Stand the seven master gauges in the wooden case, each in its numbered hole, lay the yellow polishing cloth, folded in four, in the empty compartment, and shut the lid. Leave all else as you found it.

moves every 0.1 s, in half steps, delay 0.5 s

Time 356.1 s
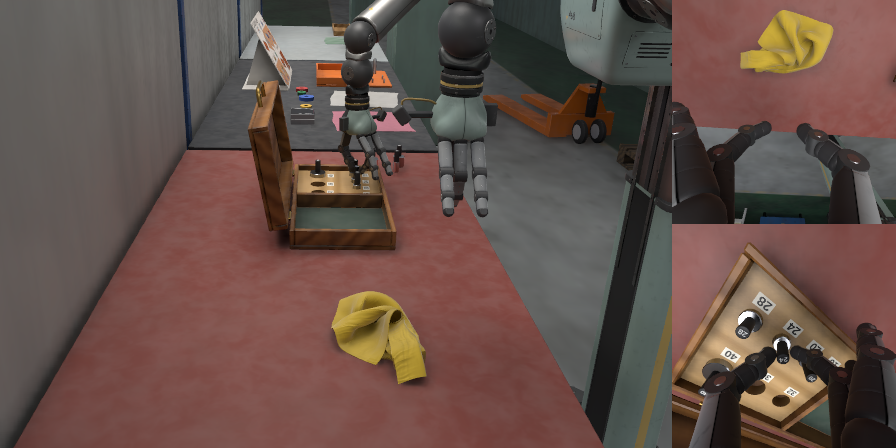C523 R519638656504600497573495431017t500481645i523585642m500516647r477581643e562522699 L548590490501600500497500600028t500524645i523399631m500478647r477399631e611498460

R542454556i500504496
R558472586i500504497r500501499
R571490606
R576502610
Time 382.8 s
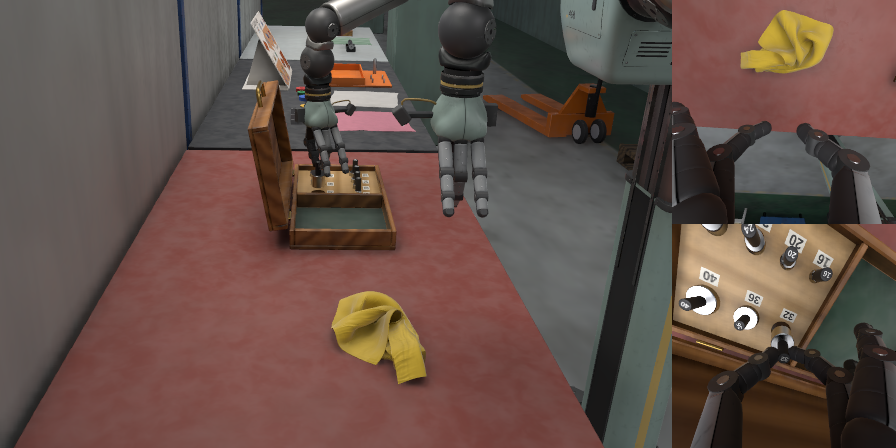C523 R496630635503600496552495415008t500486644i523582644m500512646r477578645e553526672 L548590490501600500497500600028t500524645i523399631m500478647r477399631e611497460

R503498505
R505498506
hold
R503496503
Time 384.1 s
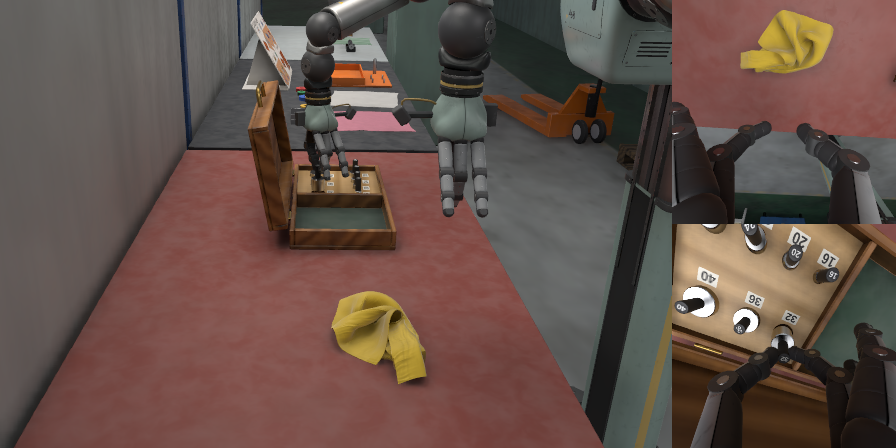C523 R496631636503600496552495415008t500486644i523582644m500512646r477578645e553527673 L548590490501600500497500600028t500524645i523399631m500478647r477399631e611497460

R504502501
hold
R503498503
hold
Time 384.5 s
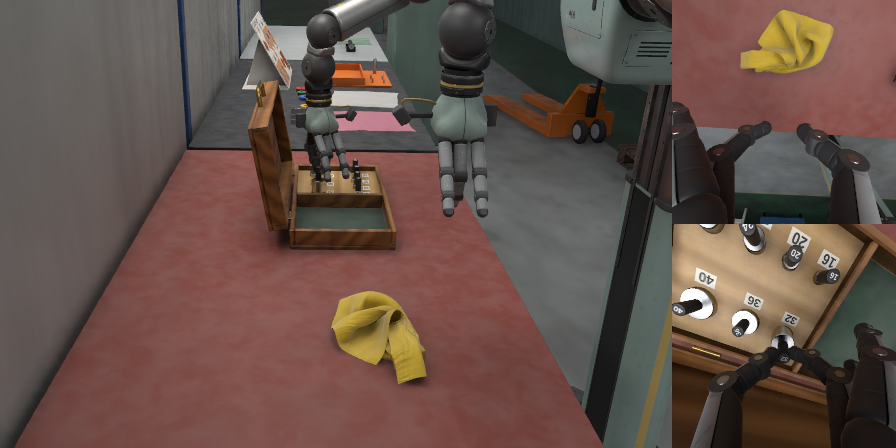C523 R496632636503600496552495415008t500486644i523582644m500512646r477578645e553528673 L548590490501600500497500600028t500524645i523399631m500478647r477399631e611497460

hold
R504506501 L500502513500496500500t500501500m500498500
R504514501 L497508526500492500500t500504500m500496500
R503516503 L493514540500488500500
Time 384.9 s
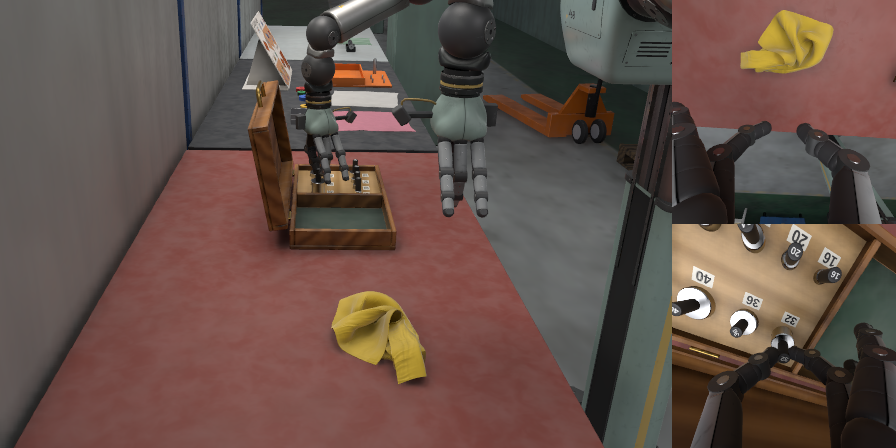C523 R496633636503600496552495415008t500486644i523582644m500512646r477578645e553528672 L548590490501600500497500600028t500524645i523399631m500478647r477399631e611497460

R501516504t500510496i500499500m500484493 L489520553500484500500
R501510502t500504499i500499500m500494498 L488526563500480500500
R504496501t500499500i500501500m500501500 L483528572500478500500e442506529
R504470501i500501500 L481530578499476502500e436516533
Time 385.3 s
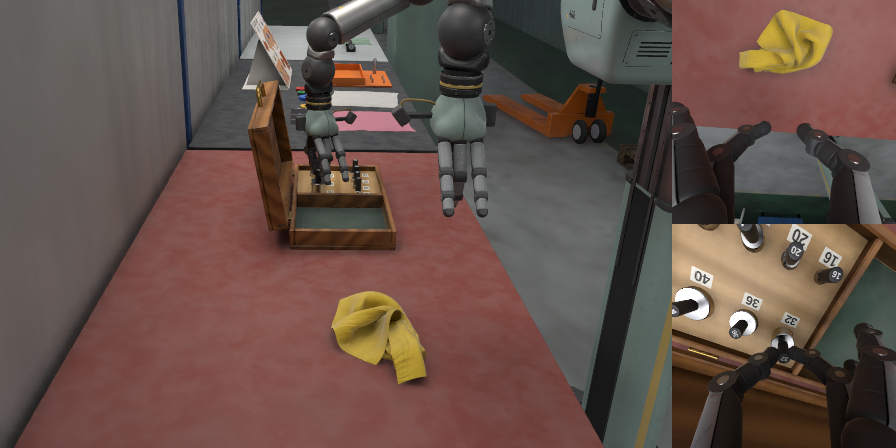C523 R496634636503600496552495415008t500486644i523582644m500512646r477578645e553529672 L548591492501600500495500600029t500524645i523399631m500477647r477399631e611497460

R504448501500496500500t500501499m500499499e498466506 L482534582499472502500
R510442493500484500500t500501500e497458503 L481534586500472500500
R517454486500470500500t500496500i500510494m500504500r500512494 L482534584502472501500
R519472476499452502500t500492501i500511493m500508501r500516491 L480534584501472502500
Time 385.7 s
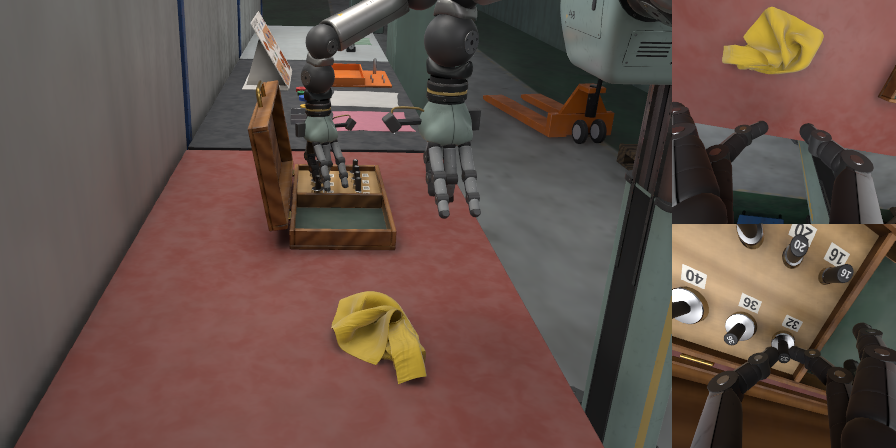C523 R496637636503600496552495415009t500486645i523581644m500512646r477578645e553531671 L544596503501600500482500598035t500527645i523399631m500474647r477399631e602496464

R523486471499438502500t500489501i500511493m500511501 L480534582499472502500
R526494468501430502500t500490500i500509493m500510500r500511492 L480536584500474500500
R526496468501430502500i500508493r500510492 L480536584500474500500
R525496470499430502500i500504497r500508493 L480534584499472502500
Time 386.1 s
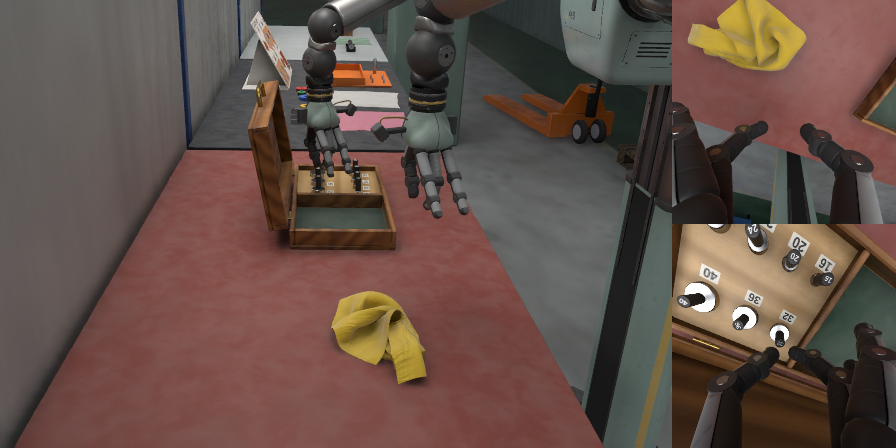C523 R497627635503600496559495419009t500485644i523582644m500513646r477578645e553525674 L540604521501600500463501593035t500527645i523399631m500474647r477399631e588499473

R526496468499432502500 L480534584501472502500
R526496468499432502500r500503498 L482534582501472502500e456528571
R527496466499430502500i500504497 L483536580499474502500
R526496468499430502500i500504496e497474466 L484536570499478502500
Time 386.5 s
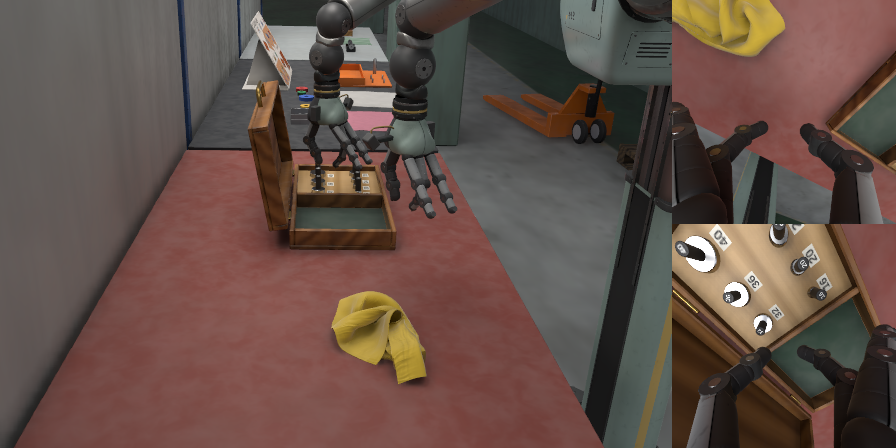C523 R501625628503600498589496455031t500475645i523595635m500524646r477596635e552519672 L535612539501600500445501583035t500527645i523399631m500474647r477399631e575503485

R526496468499430502500i500504496e498476470 L486536563500484500500
R527494466499432502500e499484475 L487532550502490501500
R528496469499432502500e499500481 L492530541502494501500
R524494467499432502500e498500477 L492526533499496502500
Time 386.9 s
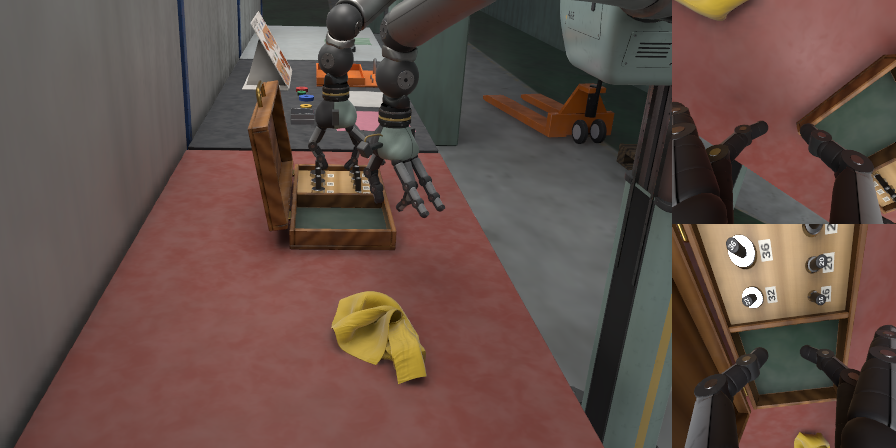C523 R506624621503600499600497505036t500473645i523598633m500526646r477603629e552516669 L531620557500600500429500570035t500527645i523399631m500474647r477399631e564510500

R526496468499432502500e500490473 L497524526
R526496468499434502500e500486471 L498512514
R525498470501436502500e499500481 L503504505
R520496475499448502500e499506483
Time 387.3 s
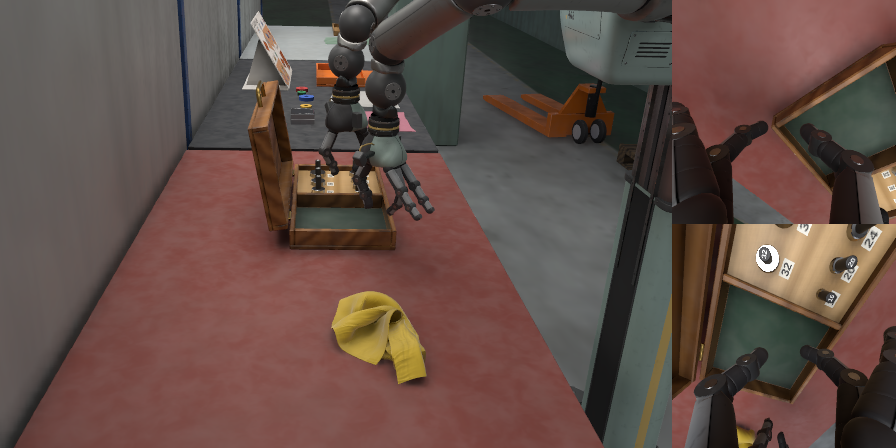C523 R512624614502600500584498555036t500473645i523602629m500526646r477603629e552511663 L527628570501600500421500562035t500527645i523399631m500474647r477399631e558516513

R516498482499464502500e500502487
R509496490500478500500
R506498495500486500500
R504498499
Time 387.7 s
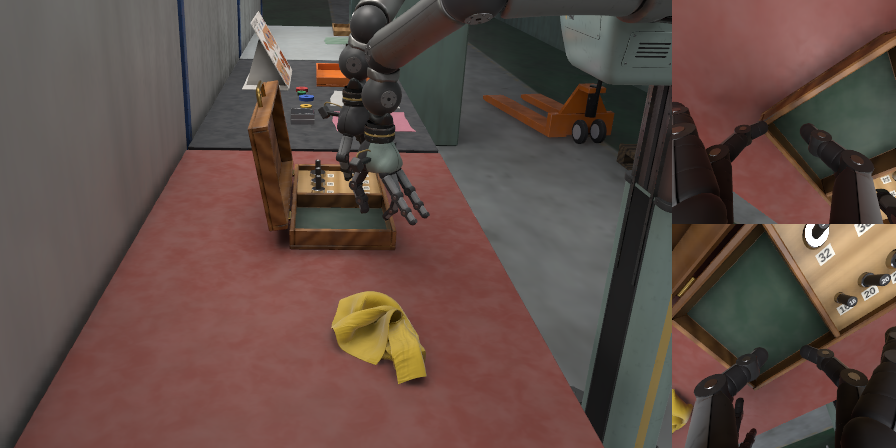C523 R516623607501600500546499589036t500473645i523602629m500526646r477603629e552508659 L526632575500600499421500561035t500527645i523399631m500474647r477399631e556520519

hold
hold
R502498501
hold
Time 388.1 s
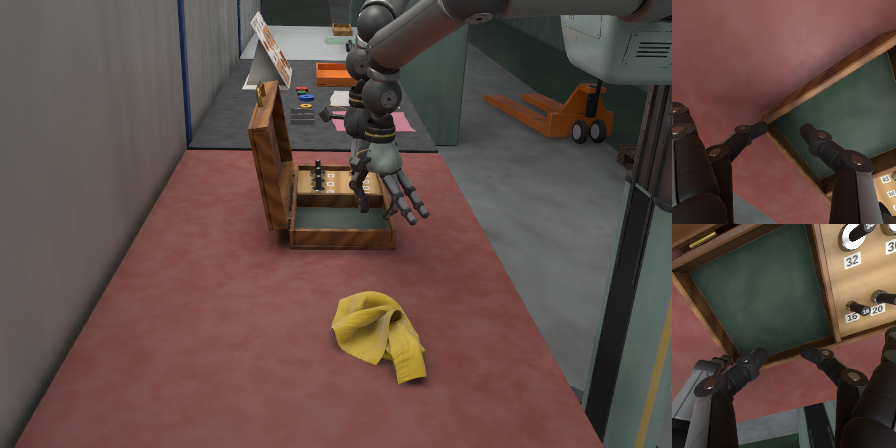C523 R519623604500600501523499597036t500473645i523602629m500526646r477603629e552508657 L526632575500600500421500561035t500527645i523399631m500474647r477399631e556520520

hold
R502498499 L502500499
hold
R502498499 L502498499
L502498499
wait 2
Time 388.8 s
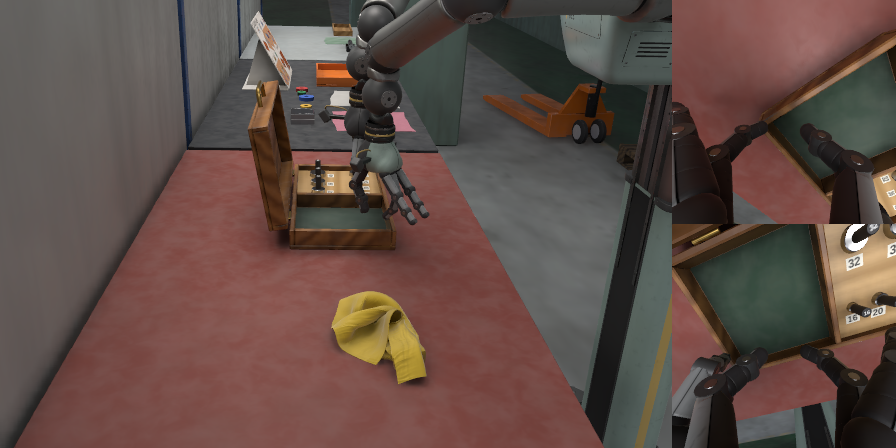C523 R519623604500600500522500598036t500473645i523602629m500526646r477603629e552507657 L526632575500600500421500561035t500527645i523399631m500474647r477399631e556520520

B500502500
B501509500
B503518500
B504529500
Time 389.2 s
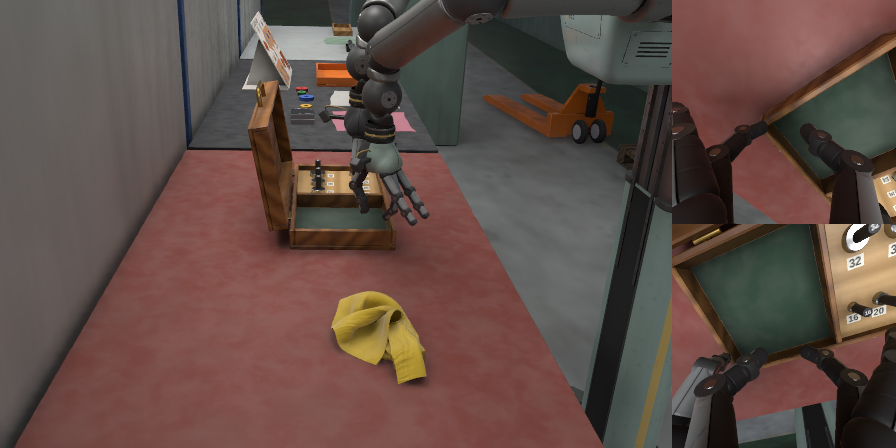C523 R519623603500600500522499598036t500473645i523602629m500526646r477603629e552507656 L526632574500600500421500561035t500527645i523399631m500474647r477399631e556520519

B505538500
B506546500
B507552501
B507558501
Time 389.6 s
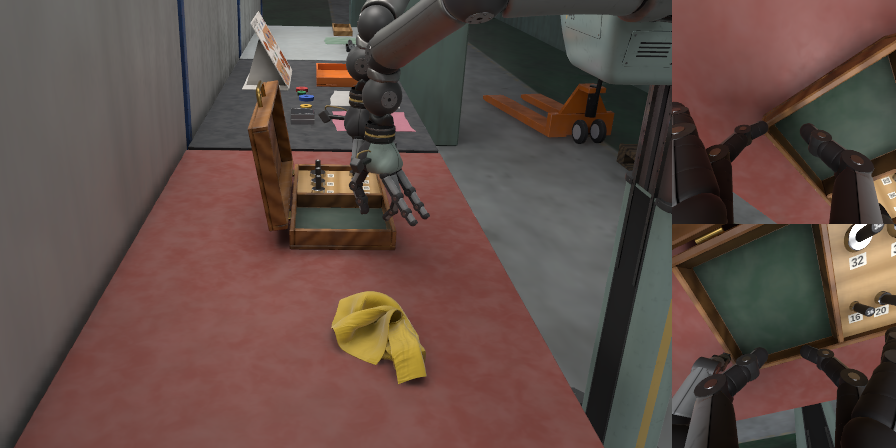C523 R519623602500600500522500598036t500473645i523602629m500526646r477603629e552507655 L526632573500600499421501561035t500527645i523399631m500474647r477399631e556520518

B508562500
B508565500
B509566501
B509566501
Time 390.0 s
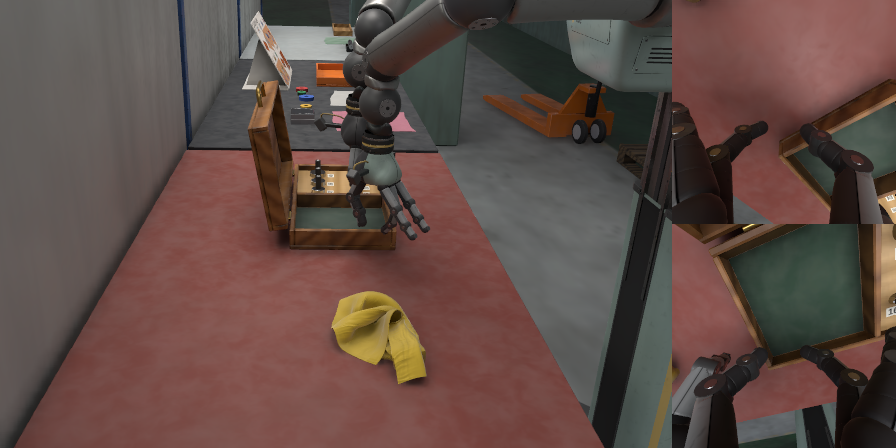C523 R517623583500600500522500598036t500473645i523602629m500526646r477603629e550508639 L524633554500600500420500561035t500527645i523399631m500474647r477399631e555520502

B508563500
B507561500
B507556500
R503498503 B507550501
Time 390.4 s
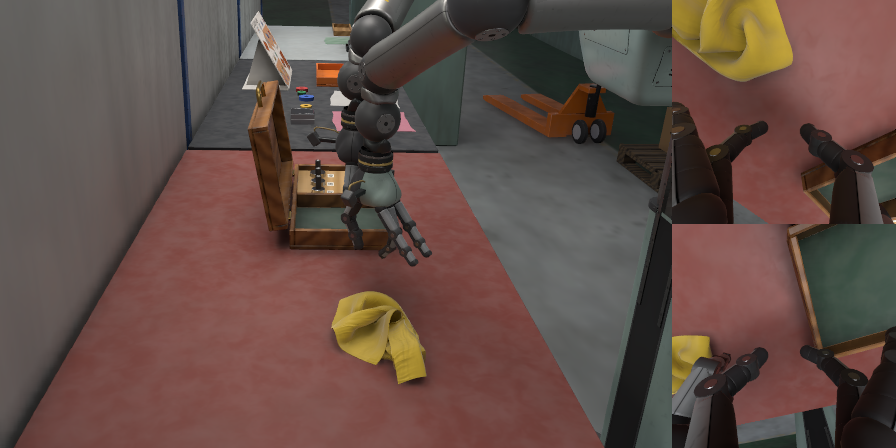C523 R514623556500600500522500598036t500473645i523602629m500526646r477603629e547507613 L522632527500600499420500561035t500527645i523399631m500474647r477399631e552520476

B506542501
B504534500
B503526500
B502516500
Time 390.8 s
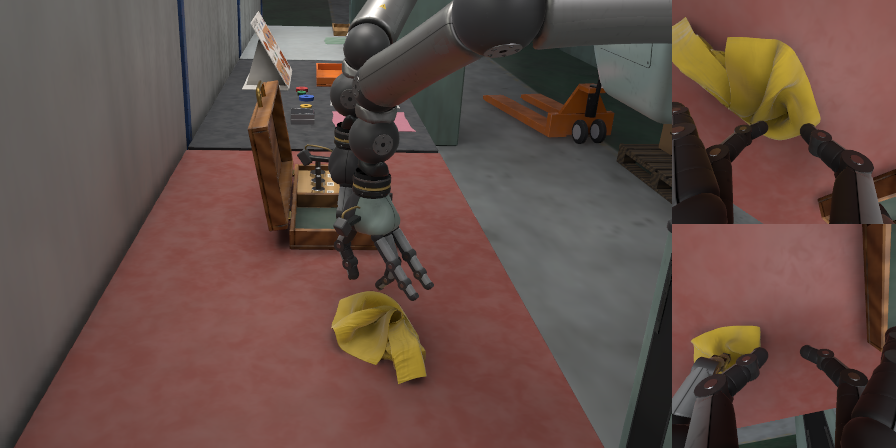C523 R512623528500600501521499598036t500473645i523602629m500526646r477603629e544507584 L519633499500600500420500561035t500527645i523399631m500474647r477399631e549520447

B501506500
hold
hold
R504514501 L504504501 B500500500
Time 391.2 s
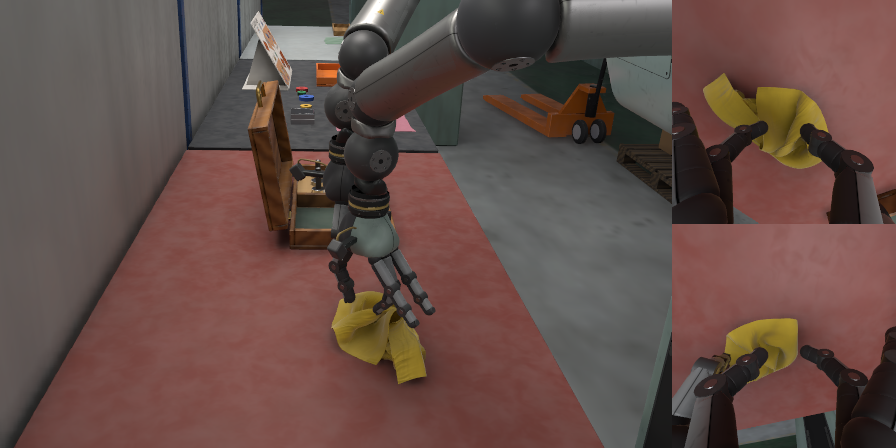C523 R510623510500600501521499598036t500473645i523602629m500526646r477603629e542508565 L517633481500600500420500560035t500527645i523399631m500474647r477399631e547520428

R505532497 L503510497
R506548495 L504514495
R505554497e495556496 L503512497
R506548502e496554499 L504512501
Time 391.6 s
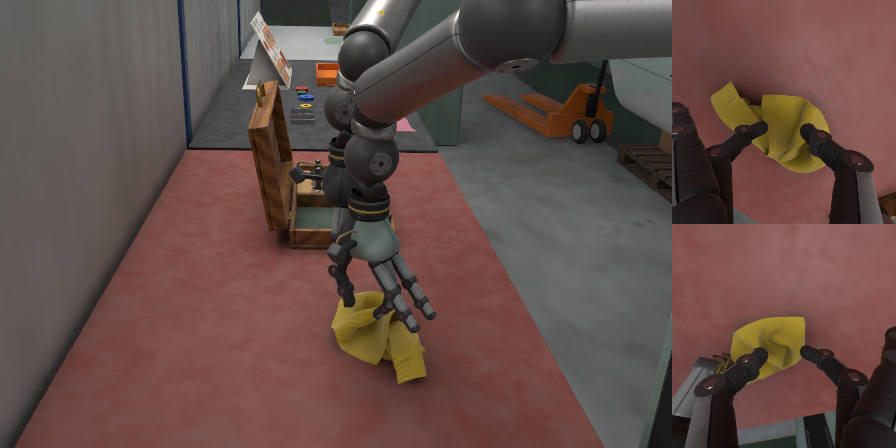C523 R509623508500600500521500598036t500473645i523602629m500526646r477603629e542507561 L517632479500600500420500560035t500527645i523399631m500474647r477399631e547520424

R503532503 L503510503
R503516503 L504506501
hold
hold
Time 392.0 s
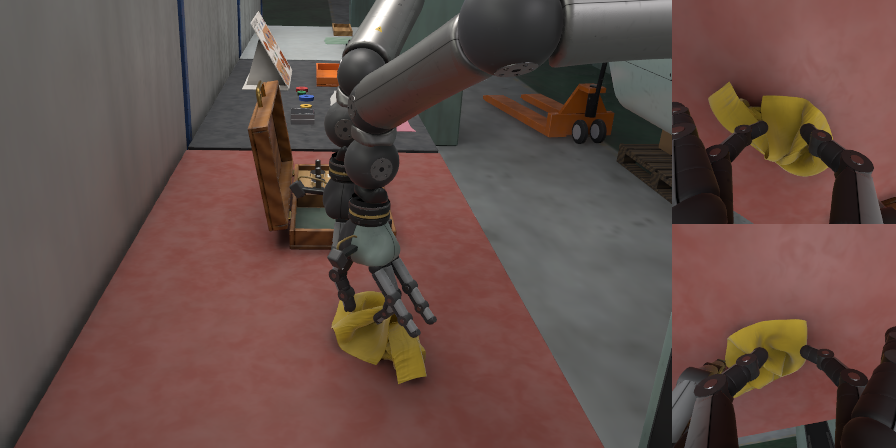C523 R510631507500600501521499598036t500473645i523602629m500526646r477603629e541512560 L517635478500600500420500560035t500527645i523399631m500474647r477399631e547522424

L502498501
hold
hold
R498518499502502501500t500496500m500504500 L500518500500498500500t500503500m500497500
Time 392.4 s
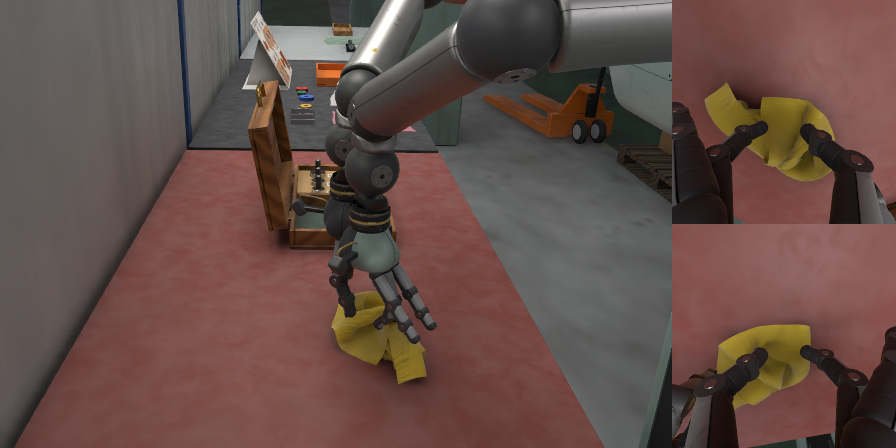C523 R510637508500600500521500598036t500473645i523602629m500526646r477603629e541520559 L517637479500600500420500560035t500527645i523399631m500474647r477399631e547523424

R496536499504504499500t500495500m500505500 L499538498t500505500m500495500
R498540499 L499540496498498499500
R498530499 L501532498
R501526502 L502526501
R502526501 L504526501
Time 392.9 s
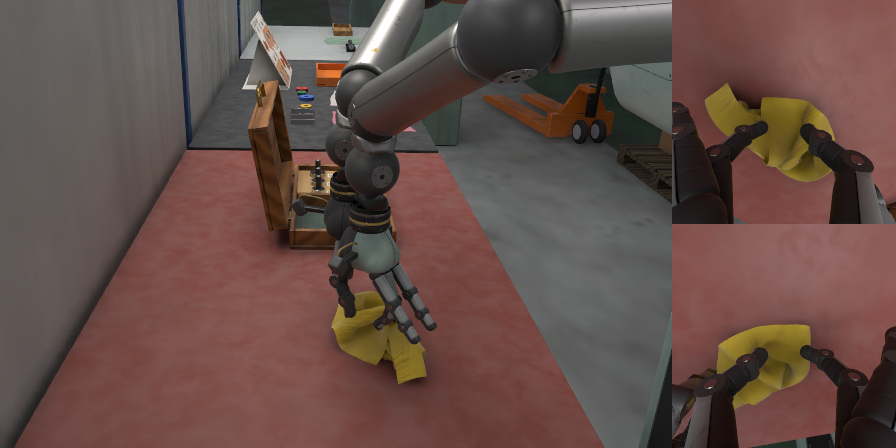C523 R510637507500600500521500598036t500473645i523602629m500526646r477603629e541520559 L517637479500600500420500560035t500527645i523399631m500474647r477399631e547523424

R504526501 L502526501
R502524501 L502524501
R502514501 L502514501
hold
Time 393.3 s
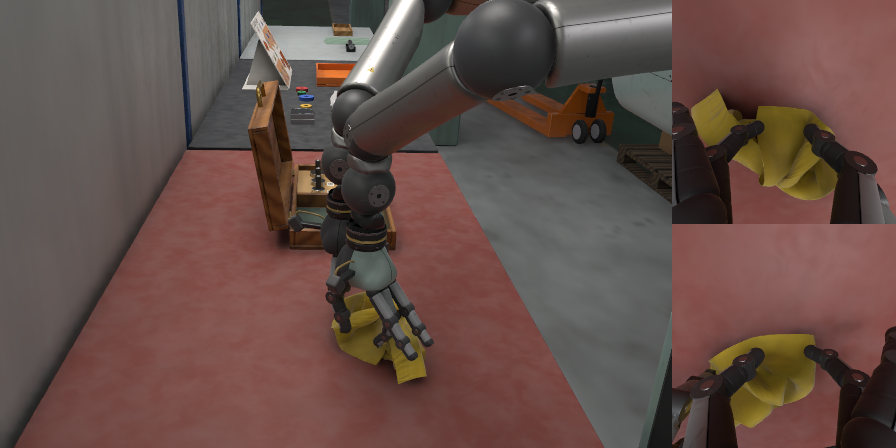C523 R509645507501600503523497597045t500468645i523602629m500530646r477603629e542525555 L517645478501600499419501559044t500532645i523399631m500470647r477399631e547529427

Rm500500501
L502508499501500498500
hold
Rt500499501m500500501
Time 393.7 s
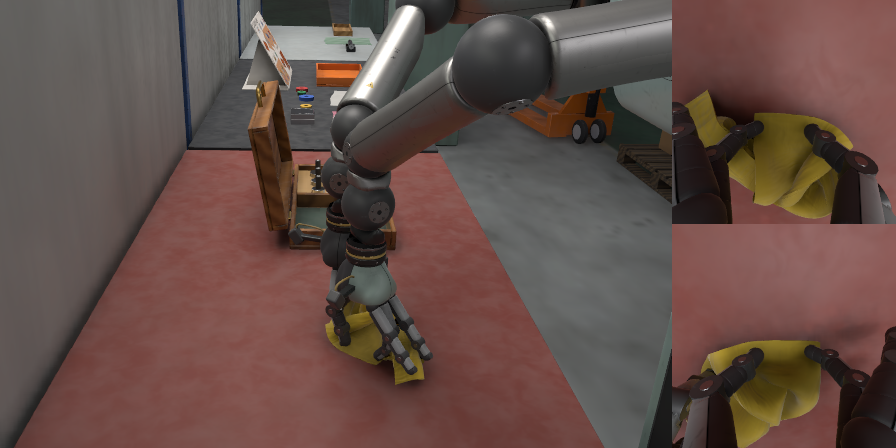C523 R509650507501600502523498597045t500468645i523602629m500531646r477603629e542530554 L517650478500600499419501559045t500532645i523399631m500469647r477399631e547532428

Rt500501501m500499501 Lt500499500i500498498m500501500r500498498
Rt500504500m500495500 Lt500496500m500505500
R501506502t500505500
Rt500505500m500495500 Lt500496500
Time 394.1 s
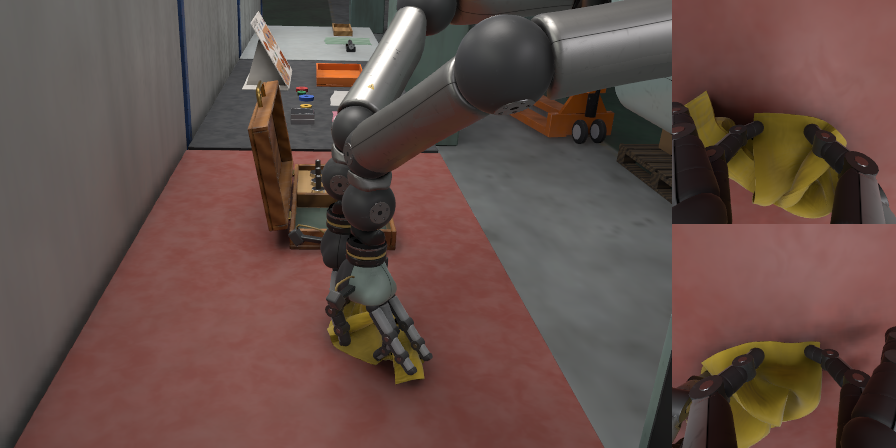C523 R510650507500600502523498597045t500468644i523602629m500531646r477603629e542530553 L517650478500600499419501559045t500532645i523399631m500469646r477399631e547532428

Rt500505500m500496500 Lt500496501m500504501
Rt500504500m500496500 Lt500496501m500504501
Rt500504500m500496500 Lt500496500m500504500
Rt500504500m500496500 Lt500495500m500505500
Rt500504500m500496500 Lt500495500m500505500
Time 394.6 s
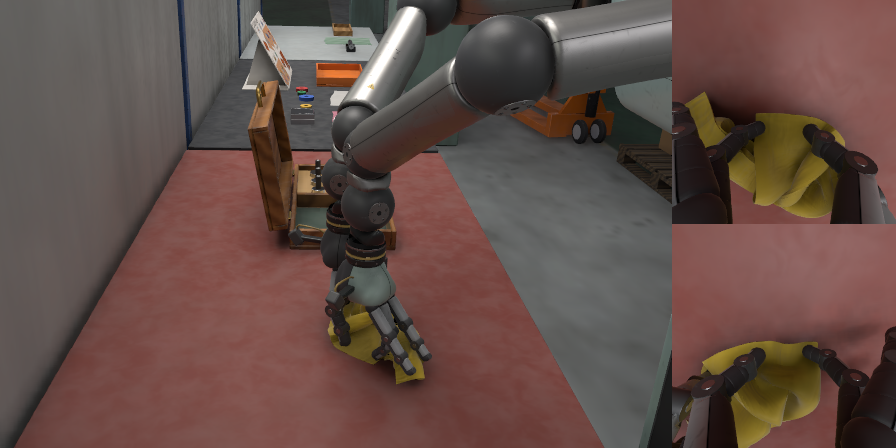C523 R509650507500600502523498597039t500470645i523602629m500528646r477603629e542530553 L517650478500600500419500559040t500530644i523400631m500472646r477399631e547533428

Rt500504501
Rt500504501m500497501 Lt500496500m500504500
Rt500504501m500497501 Lt500496501m500504501
Rt500504500m500496500
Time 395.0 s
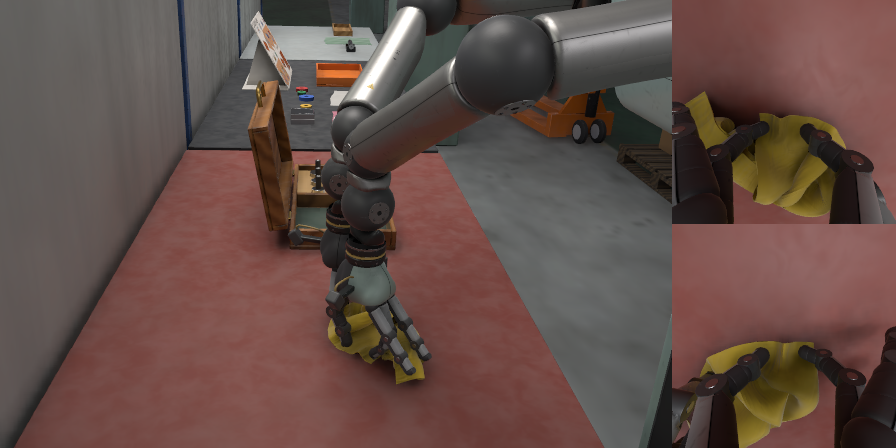C523 R509650507500600502523498597031t500475645i523602629m500523646r477603629e542530553 L517650478500600500419500559033t500527645i523400631m500476646r477399631e547532428

Rt500505500m500496500 Lt500496501m500504501
Rt500505500m500496500 Lt500496500m500505500
Rt500504500 Lt500495500m500505500
Rt500504501m500497501 Lt500496500m500505500
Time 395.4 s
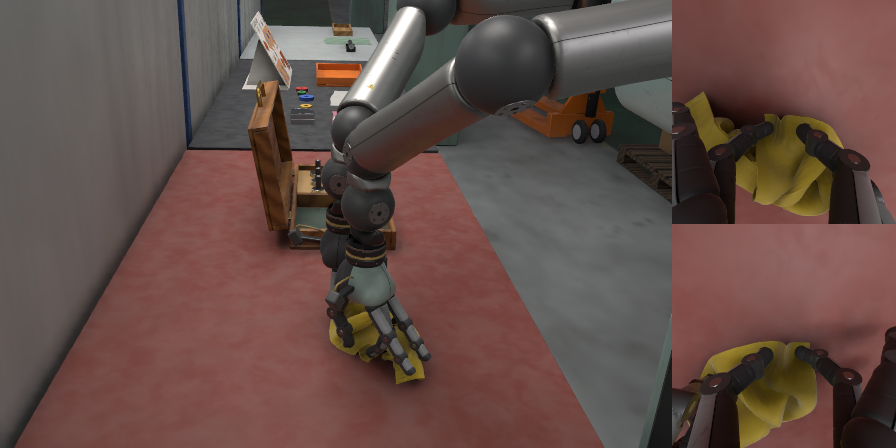C523 R509650507500600502523498597023t500479645i523602629m500519646r477603629e542530554 L516650478500600500419500559023t500523644i523400631m500482646r477399631e547533428

Rt500504501m500497501 Lt500501500m500505500
Rt500504501m500496501 Lt500499500m500502499r500498498
Rt500505500m500496500 Lt500490496i500499499m500515493r500500499
Rt500506500m500495500 Lt500481492i500502502m500526485r500502502
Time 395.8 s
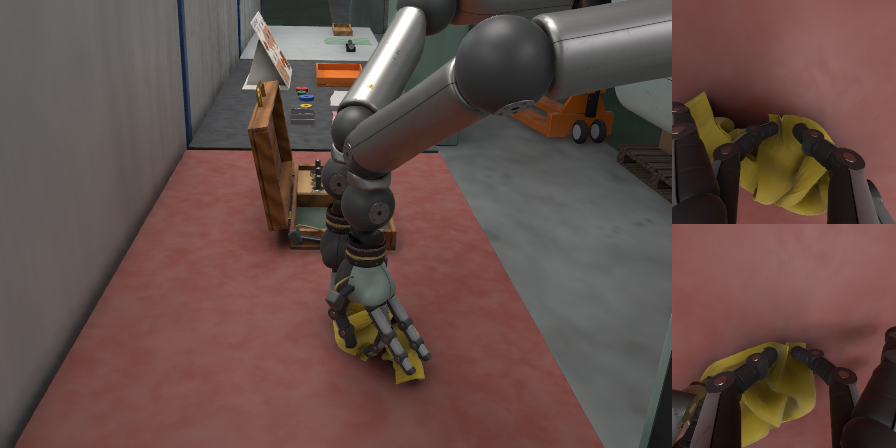C523 R509650507500600502523498597013t500484645i523602629m500515646r477603629e542530554 L516650478500600500419500559014t500518645i523400631m500487646r477399631e547532428

Rt500500499m500495500 Lt500477489i500506504m500531481r500505504
Rm500495500 Li500507505m500527483r500506504
Rt500510496i500498502m500487494r500499501 Li500506505r500506505
Rt500520491i500495504m500476486r500496504 Li500507504r500507504
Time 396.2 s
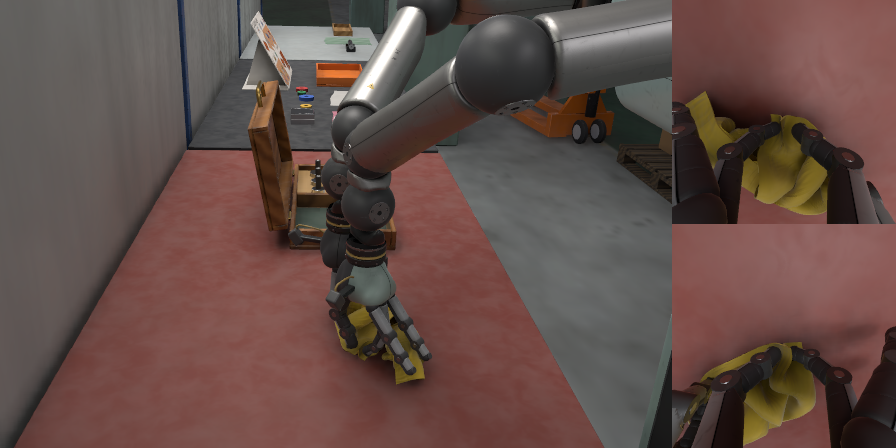C523 R509650507500600502523498597005t500488645i523602629m500511646r477603629e542530553 L517650478500600500419500559011t500518645i523400631m500489647r477400631e547532428

Rt500527486i500494505m500467478r500494505 Li500507504r500507504
Ri500494505r500493506 Li500507504r500507504
Ri500494505r500494505 Li500507504r500507504
Ri500493505r500494505 Li500507504r500507504
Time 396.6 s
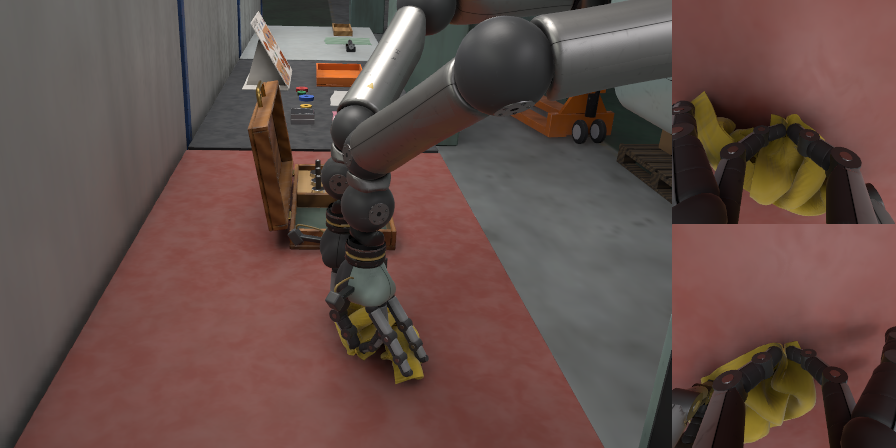C523 R509650507500600502523498597002t500488645i523602629m500508647r477603629e542530553 L517651478500600500419500559000t500513643i523406636m500495644r477405636e547533428

Ri500493504r500494504 Li500506503
Ri500493504r500495503
Ri500493504r500496502 Li500503501r500502501
Ri500493504r500495503
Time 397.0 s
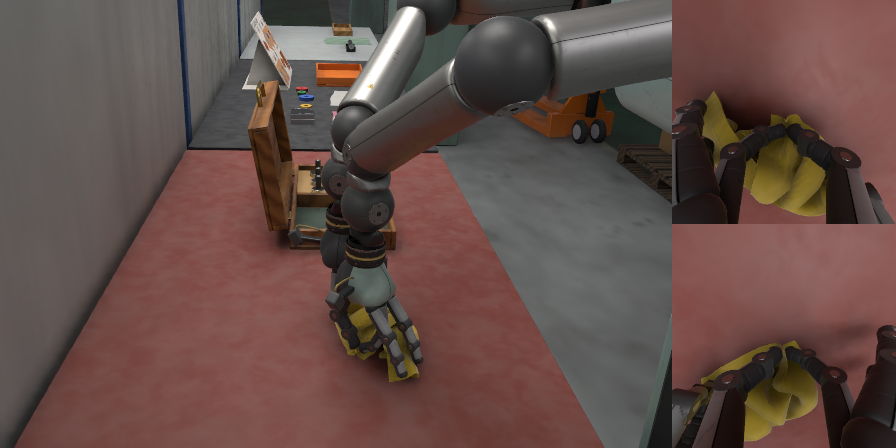C523 R509650507500600502523498597000t500490645i523597634m500508646r477597634e542530553 L517651478500600500419500559000t500513643i523414641m500495644r477413641e547533428

Ri500493504r500494503
Ri500493503r500494503
Rr500495502 Lr500501500
Rr500495502
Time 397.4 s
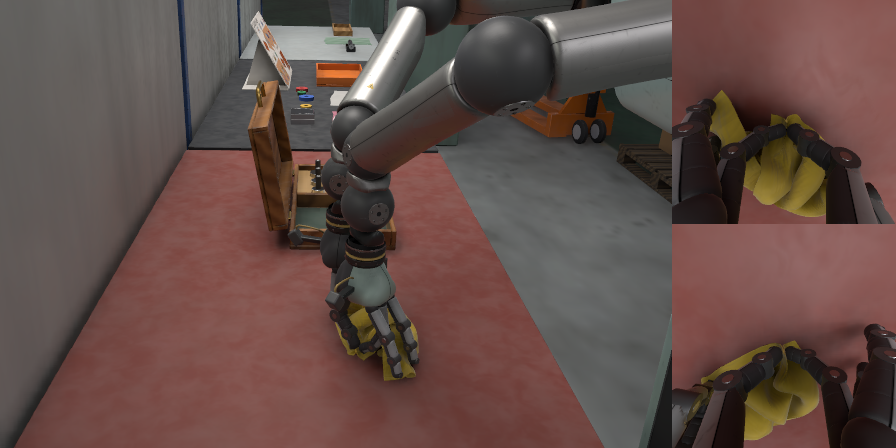C523 R509650507500600502523498597000t500490645i523588639m500508646r477590639e542530553 L517651478500600500419500559000t500513643i523421645m500495644r477419644e547533428

Rr500496502 Lr500502500
hold
hold
hold
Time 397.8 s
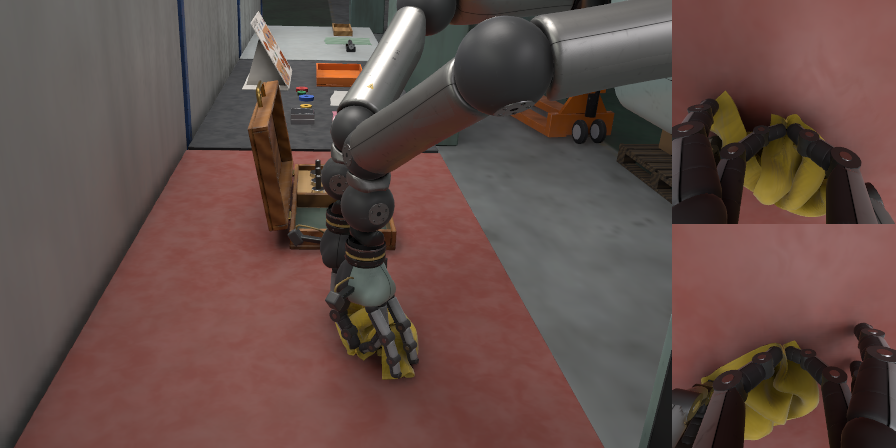C523 R509650507500600502523498597000t500490645i523580644m500508646r477583643e542530553 L517651478500600500419500559000t500513643i523422645m500495644r477420645e547533428

R503486505 L505484497
R503466505 L505464497
R502452501 L502452501
R504454501 L504456501
R504472501 L504472501
hold
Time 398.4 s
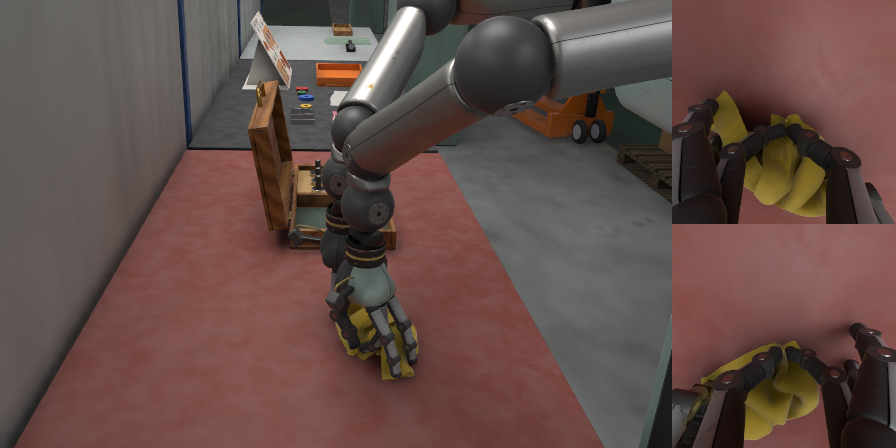C523 R509650507500600502523498597000t500490645i523577645m500508646r477578645e542530553 L517651478500600500419500559000t500513643i523423645m500495644r477422645e547533428

R502498501 L500498500
hold
hold
hold
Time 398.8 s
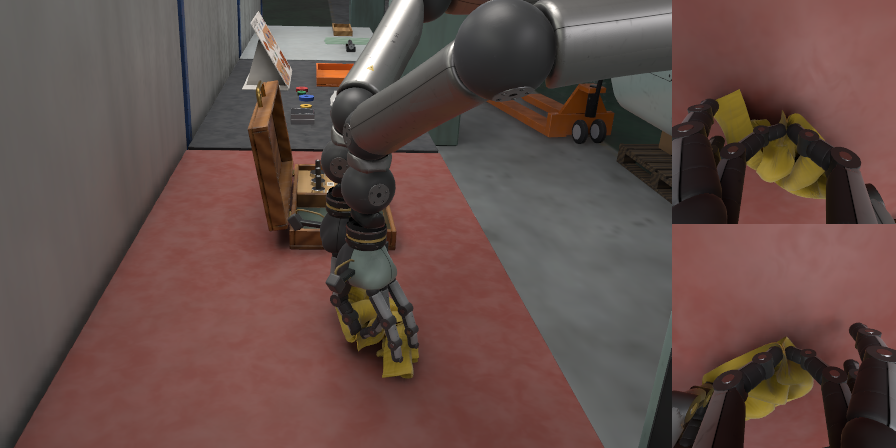C523 R509642507500600502523498597000t500490645i523577645m500508646r477578645e541524556 L517642478501600499419501559000t500512643i523423645m500495644r477423645e547527425

R506486502498498501500 L506486502499498502500
R509474505496496501500 L509472505501496502500
R512460510498494501500 L516460511502494501500
R517452513500494500500 L521452514500494500500
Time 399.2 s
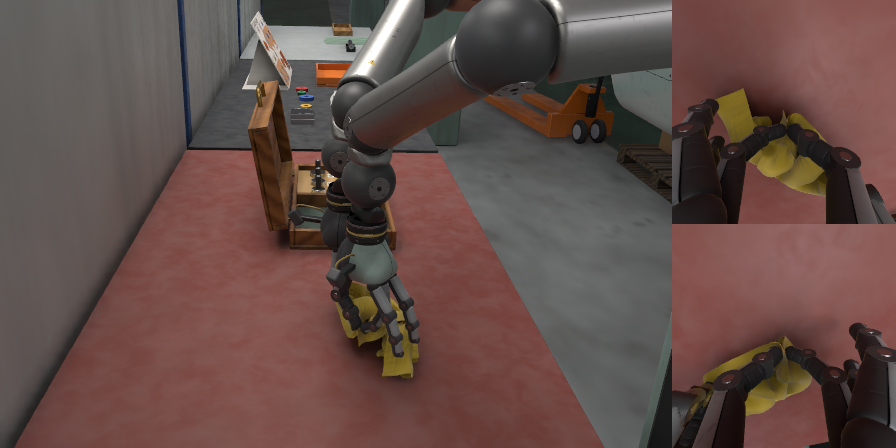C523 R509641507501600502523498597000t500490645i523577645m500508646r477578645e541523556 L517641478501600499419501559000t500512643i523423645m500495644r477423645e547527425

R524440517500494500500 L530442519500494500500e498464499
R533432522500494500500 L536434525500492500500
R538426528500492500500 L545426532500492500500
R542424533501490498500 L552424536498492499500
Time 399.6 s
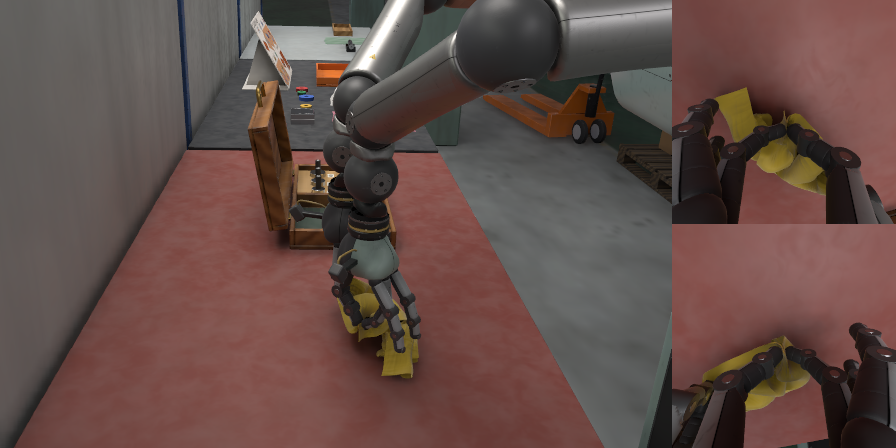C523 R510639508500600501521499598000t500490645i523577645m500508646r477578645e541521559 L517639478500600500419500558000t500512643i523423645m500495644r477423645e547525424

R548418537501490498500 L559420540498490499500
R555416541500490500500 L564416546500490500500e502436523
R559416542500490500500 L569416549501490498500e504420535
R560416543501490498500 L572416552501490498500e509416540
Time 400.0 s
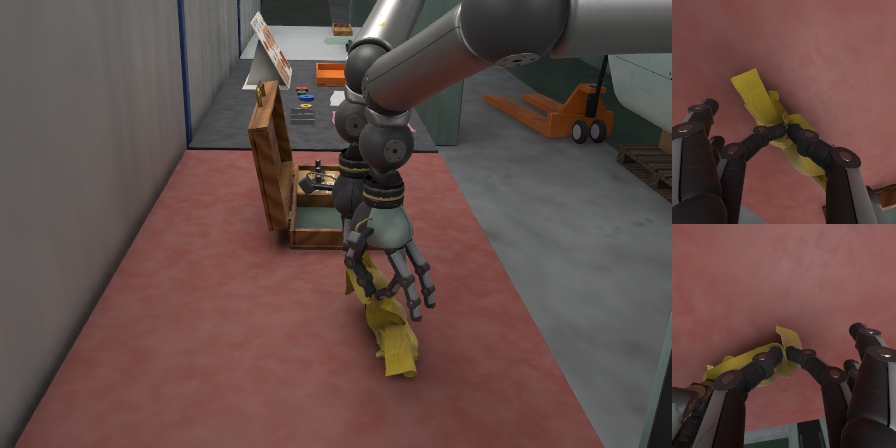C523 R514626511500600501517500599000t500490645i523577645m500508646r477578645e542511567 L523626482500600500416500554000t500512643i523423645m500495644r477423645e547518423

R560418545501490498500 L572418552500490500500e510432543
R560420545501488498500 L573420550500488500500e514434544
R559426542501488498500 L571428550501488498500e520432547
R555432539501490498500 L568432547501490498500
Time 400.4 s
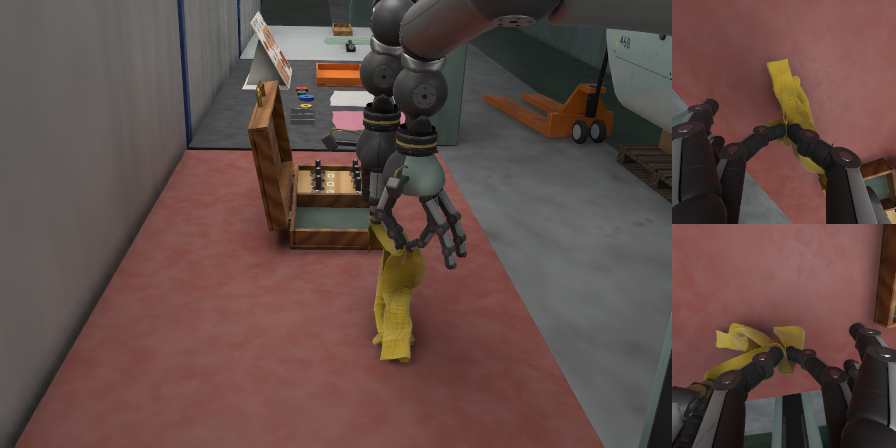C523 R524609519499600501510500600000t500490645i523577645m500508646r477578645e546498579 L535609491499600500412499548000t500512643i523423645m500495644r477423645e548507425

R552440536501492498500e545462544 L560440543501492498500
R545446530501492498500 L553448538500492500500
R537458523500492500500 L544460529500492500500
R528468517500492500500 L534468520500492500500e514472523
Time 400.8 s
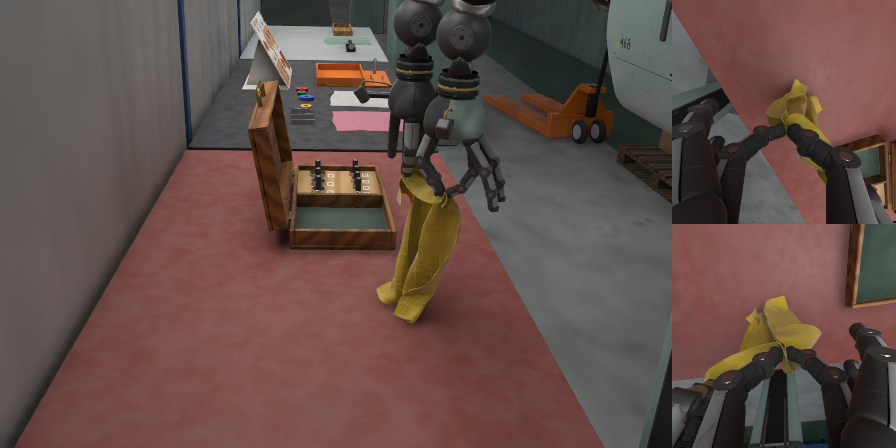C523 R537591529500600500502500600000t500490645i523577645m500508646r477578645e554486593 L550591502499600500408499540000t500512643i523423645m500495644r477423645e550490434

R516482509 L518482509e511478512
Le504492501
L501500496501500498500
hold
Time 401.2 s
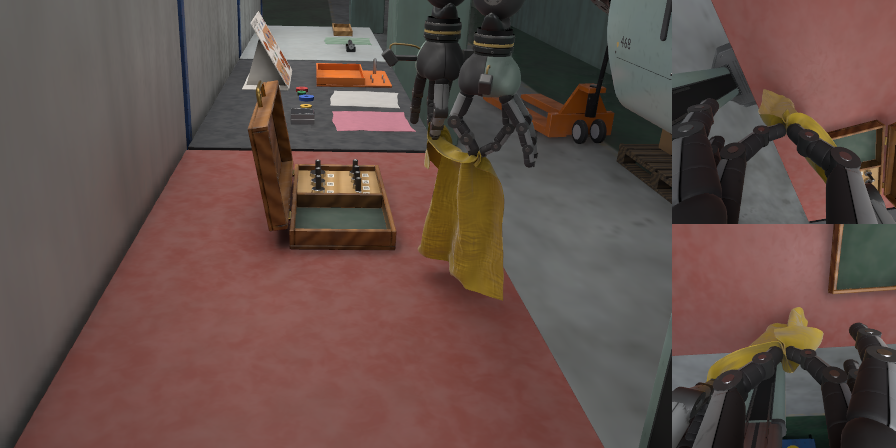C523 R548578537500600500495500600000t500490645i523577645m500508646r477578645e564478604 L563578512500600500406500534000t500512643i523423645m500495644r477423645e554480443

hold
hold
R505498497
R506498495 L505498497
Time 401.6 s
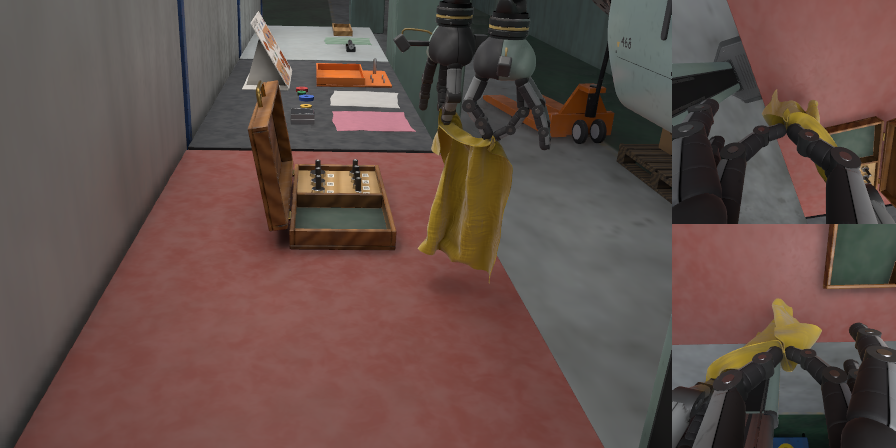C523 R551574540500600500491500600000t500490645i523577645m500508646r477578645e568476608 L568574515499600499405500531000t500512643i523423645m500495644r477423645e556476447

hold
hold
hold
hold
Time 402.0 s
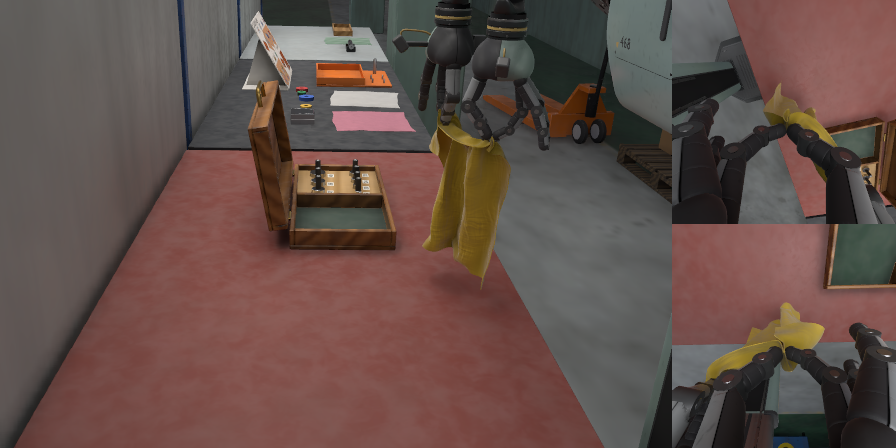C523 R551574540500600500491500600000t500490645i523577645m500508646r477578645e568476607 L568574515500600500405500530000t500512643i523423645m500495644r477423645e556476446

hold
hold
hold
hold
